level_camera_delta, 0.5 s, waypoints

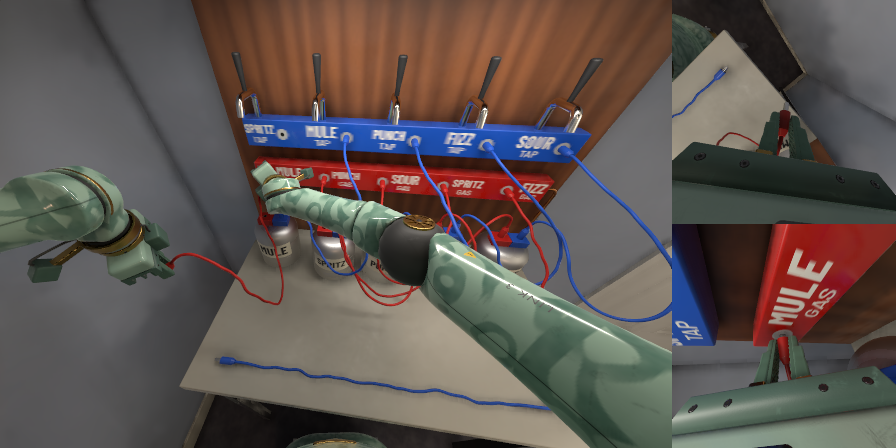R -197 349 560, -42 30 86, 50 86 -7, 15. L -340 369 261, -9 97 23, -52 -24 82, 14. Base. Camera 615, 0 69 72, 100 0 0

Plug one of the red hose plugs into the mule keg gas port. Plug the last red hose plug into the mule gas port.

R503498503501499501486 L500502503500500500486 B500500500
